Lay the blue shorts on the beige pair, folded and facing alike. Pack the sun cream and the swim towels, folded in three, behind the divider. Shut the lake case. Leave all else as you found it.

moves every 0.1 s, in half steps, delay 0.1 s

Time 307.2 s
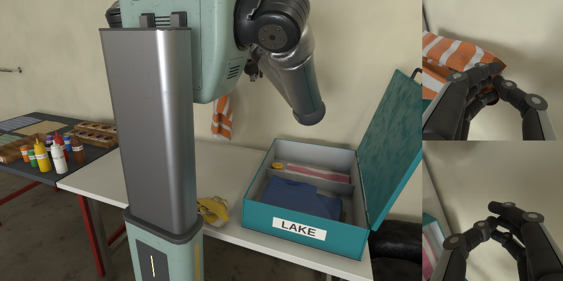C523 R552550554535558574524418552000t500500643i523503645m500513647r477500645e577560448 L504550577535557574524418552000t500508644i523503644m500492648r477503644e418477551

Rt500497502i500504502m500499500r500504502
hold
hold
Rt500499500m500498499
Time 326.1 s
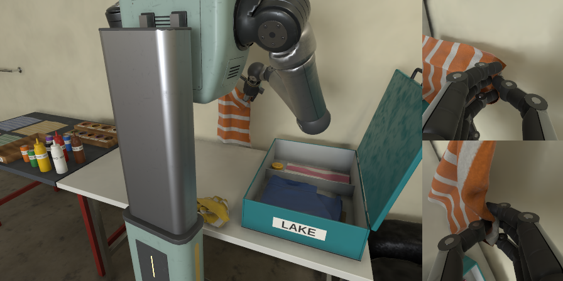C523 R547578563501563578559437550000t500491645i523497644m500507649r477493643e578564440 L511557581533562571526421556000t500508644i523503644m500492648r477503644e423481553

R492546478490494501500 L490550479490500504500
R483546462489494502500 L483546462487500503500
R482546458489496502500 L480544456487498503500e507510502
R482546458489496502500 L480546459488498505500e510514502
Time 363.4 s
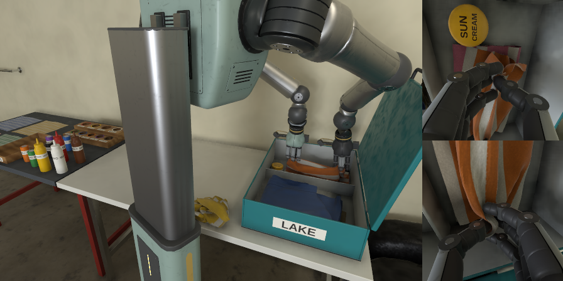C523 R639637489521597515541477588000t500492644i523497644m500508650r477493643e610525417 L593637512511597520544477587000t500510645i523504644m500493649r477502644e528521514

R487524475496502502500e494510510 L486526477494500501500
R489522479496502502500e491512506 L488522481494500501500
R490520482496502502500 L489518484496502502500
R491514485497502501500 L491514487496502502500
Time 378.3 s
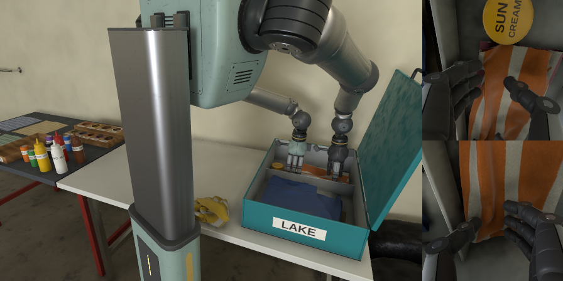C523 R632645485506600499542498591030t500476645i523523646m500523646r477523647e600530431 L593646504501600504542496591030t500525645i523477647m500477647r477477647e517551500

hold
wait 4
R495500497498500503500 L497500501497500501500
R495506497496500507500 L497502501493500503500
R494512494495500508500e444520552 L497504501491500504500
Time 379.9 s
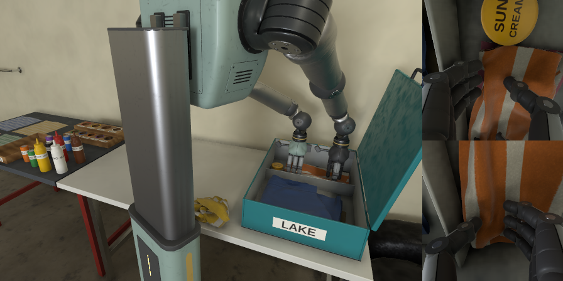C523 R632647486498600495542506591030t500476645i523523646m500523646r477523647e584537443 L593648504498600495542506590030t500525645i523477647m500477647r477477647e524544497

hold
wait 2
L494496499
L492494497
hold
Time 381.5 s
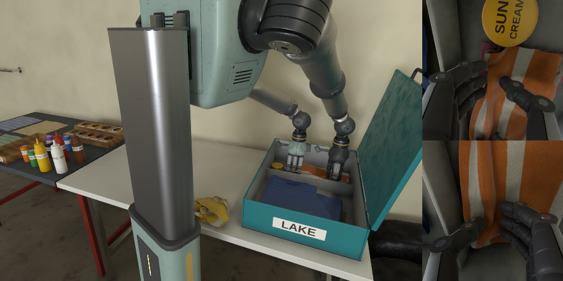C523 R632647486498600495542506591018t500482645i523517646m500517646r477516647e584537442 L593648504498600495542506591015t500518645i523484647m500485647r477485647e523545498

Rt500505500i500495500m500495500r500495500 Lt500494500i500506500m500506500r500506500
Rt500505500i500495500m500495500r500495500 Lt500494500i500506500m500506500r500506500
Rt500505500i500495500m500495500r500495500 Lt500494500i500506500m500506500r500506500
Rt500505500i500495500m500495500r500494500 Lt500494499i500506499m500507499r500506499
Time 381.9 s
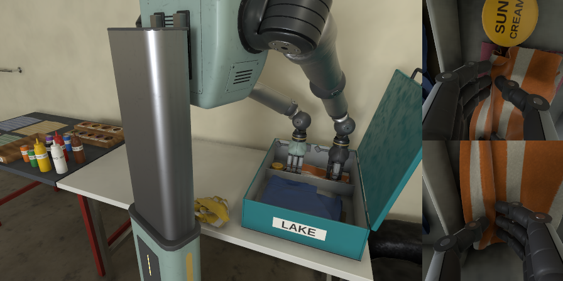C523 R632647486498600495542506591007t500487645i523511647m500511647r477510647e584537442 L593648504498600495542506591003t500512645i523490647m500491647r477491647e523545498

Rt500505500i500495500m500495500r500494500 Lt500493499i500506499m500509498r500506499
Rt500505500i500495500m500495500r500494500 Lt500498499i500506500m500505498r500505500
Rt500505500i500495500m500495500r500494500 Lt500497499i500500501m500506497r500501500
Rt500506500i500495500m500494500 Lt500492496i500502499m500509496r500503498
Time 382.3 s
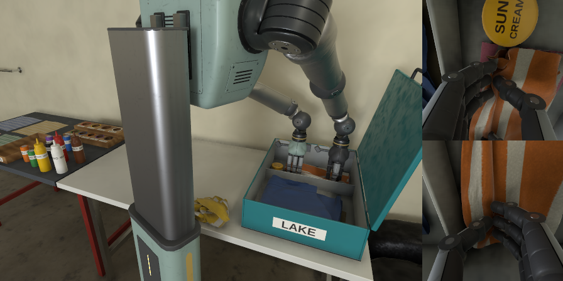C523 R632647486498600495542506591000t500492645i523506647m500507647r477504647e584537442 L593648504498600495542506591000t500509646i523497647m500491649r477497647e523545498

Rt500504499i500498500m500496499r500499499 Lt500487494i500504497m500512495r500505497
Rt500507497i500497499m500493497r500496498 Lt500484493i500506497m500514495r500506497
Rt500512494i500495497m500490495r500494497 Lt500485493i500504498
Rt500515492i500493497m500488495r500493497
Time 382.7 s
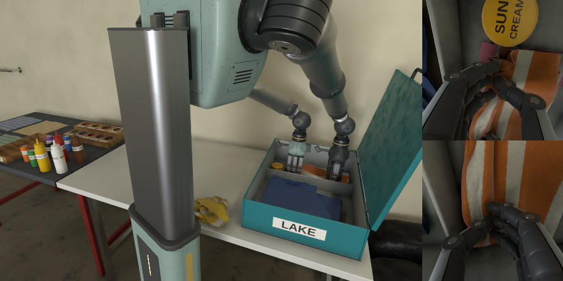C523 R632647486498600495542506591000t500493646i523502647m500507648r477500646e584537442 L593648504498600495542506591000t500508645i523500645m500491649r477500645e523545498

hold
hold
hold
hold
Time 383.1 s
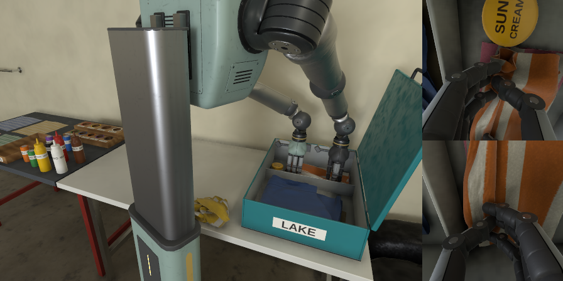C523 R632647486498600495542506591000t500496644i523495644m500508649r477494644e584537442 L593648504498600495542506590000t500507645i523502644m500490649r477501645e523545498

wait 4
Re507496497
hold
Re512490496
hold
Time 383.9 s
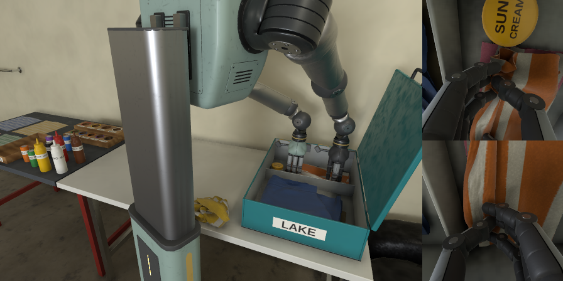C523 R632647486498600495542506591000t500496644i523495644m500508649r477494644e585536442 L593648504498600495542506590000t500507645i523502644m500490649r477501645e523545498

R496492495 L497494498
hold
R496494495
hold
hold
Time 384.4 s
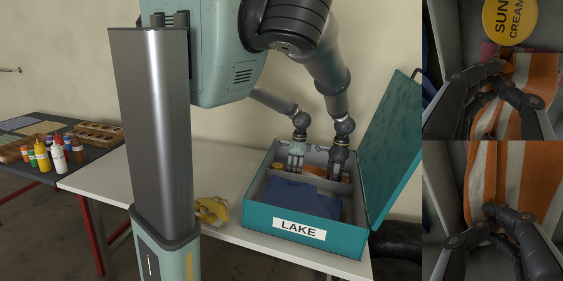C523 R632647486498600495542506591000t500497644i523495644m500508649r477493643e587534442 L593648504498600495542506591000t500507645i523502644m500490649r477502645e523545498

hold
hold
R493494493
hold
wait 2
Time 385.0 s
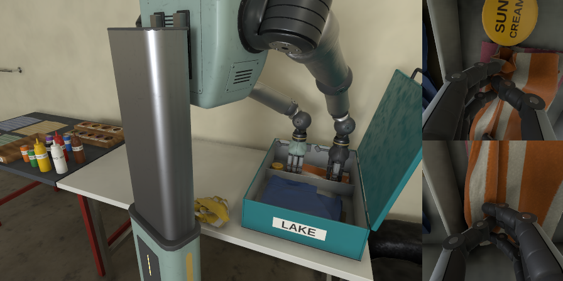C523 R632647485498600495542506591000t500497644i523495644m500508649r477493643e588534441 L593648504498600495542506591000t500507645i523502644m500490649r477502645e523545498

R493494493503500499500t500511494m500487494r500501500
Rt500504497i500506502m500493496r500507502
R496492491504500498500t500491500i500517503m500504497r500514502
R494492491t500482501i500523503m500505497r500525503
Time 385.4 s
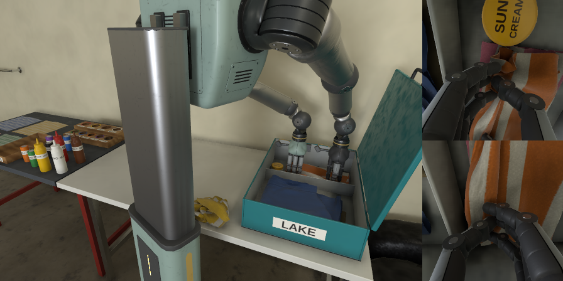C523 R631647485498600496542504591000t500496644i523498645m500509649r477497644e591532439 L593648504498600495542506591000t500507645i523502644m500490649r477502645e523545498

R495492492503500499500t500482501i500518501m500511499 Lm500515494
R492496495503500499500i500513500m500510500r500515501
R494496494504500498500
hold
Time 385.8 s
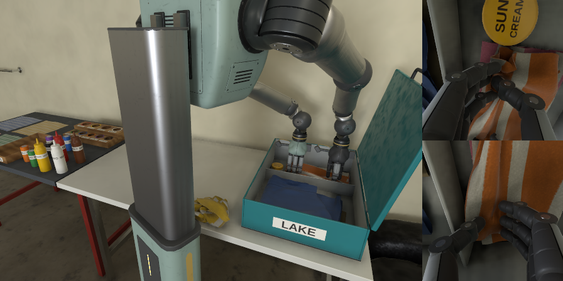C523 R631646484499600498542502591021t500479645i523519646m500519647r477519647e597529435 L593648504498600495542506591000t500507645i523502644m500490649r477503644e523545498

R496498495m500502500
R496498495501500498500
hold
hold
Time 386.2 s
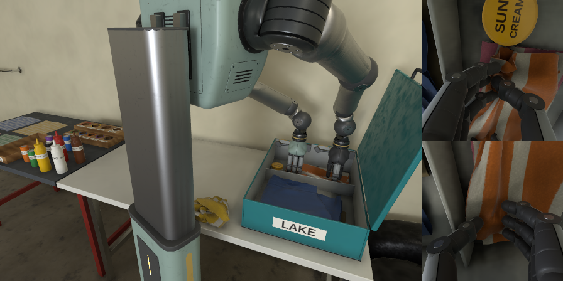C523 R631646483500600499542501591026t500478645i523521646m500521647r477521646e600528432 L593648504498600495542506591000t500507645i523502644m500490649r477503644e523545498

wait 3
R496498500
R497500501
hold
hold
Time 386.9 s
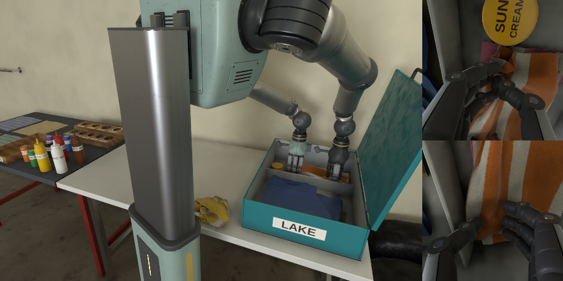C523 R631647484500600499542500591026t500477645i523521646m500521647r477521646e599529433 L593648504498600495542506591000t500507645i523502644m500490649r477503644e523545498

hold
R498500496
R497502498
R495506497
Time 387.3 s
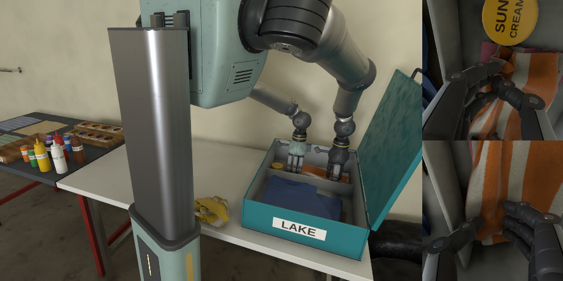C523 R631647484500600499542500591026t500477645i523521646m500521647r477521646e599529433 L593648504498600495542506591000t500507645i523502644m500490649r477503644e523545498

R495506497
R495506497
R495506497
hold
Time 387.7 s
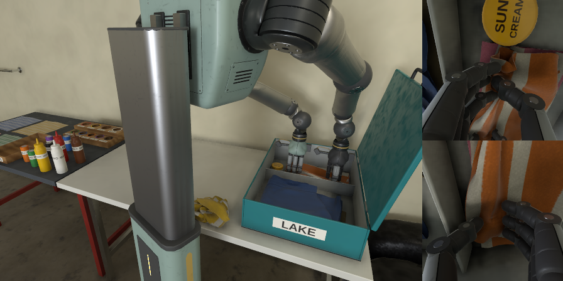C523 R631649484500600500542500591026t500478645i523521646m500521647r477521646e597531434 L593648504498600495542506591000t500507645i523502644m500490649r477503644e523545498

hold
hold
R497500498503500499500 L496496502503500499500
R499500502t500498500 L497496505504500498500
R502500504504500498500 L499494506504500498500
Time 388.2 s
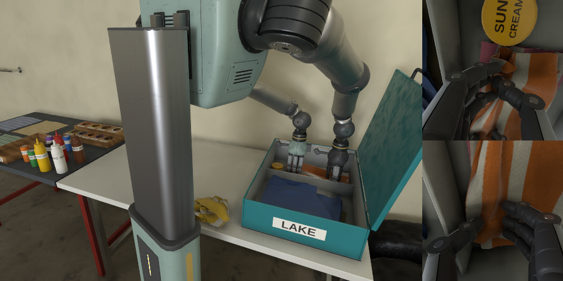C523 R631649484500600500542500591025t500478645i523521646m500521647r477521646e596531434 L593648504498600496542505591000t500507645i523502644m500490649r477503644e523545498

R502498508504500498500 L499494509504500498500
R504496509504500498500 L500496512505500496500
R503496511504500498500t500501500 L500496512507500497500
R502496508t500501500 L501496510506500499500
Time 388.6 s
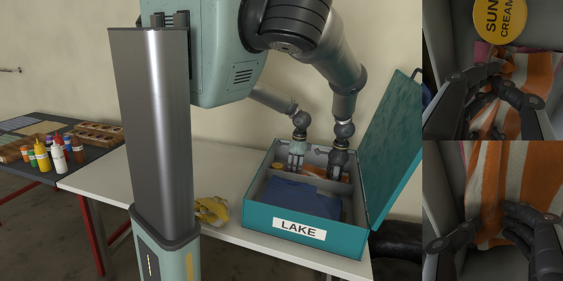C523 R632650486501600502542498591027t500477645i523521646m500521646r477521646e595532435 L594647506500600499542501591000t500507645i523502644m500490649r477503644e522546499

R501496506503500499500 L500494507504500498500
R500496504 L499496506504500498500
R499496502503500499500 L497496505
L497496501501500498500
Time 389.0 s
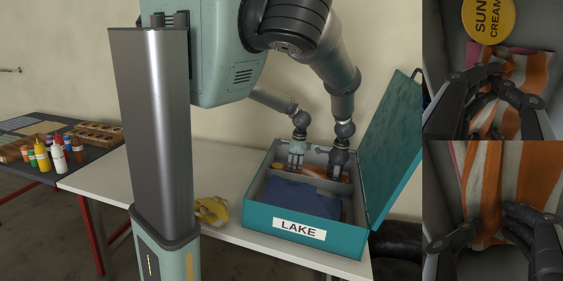C523 R634650489501600504542496591026t500477645i523521646m500521646r477521646e592534438 L595647509501600502542497591000t500507645i523502644m500490649r477503644e521546499

R498496496501500498500
hold
L496496500
hold
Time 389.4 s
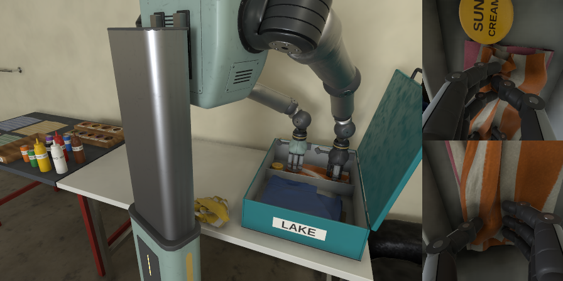C523 R634650489502600505542495591026t500477645i523521646m500521646r477521646e592534437 L595647509502600503542497591000t500507645i523502644m500490649r477503644e521546500

hold
hold
R494494494
hold
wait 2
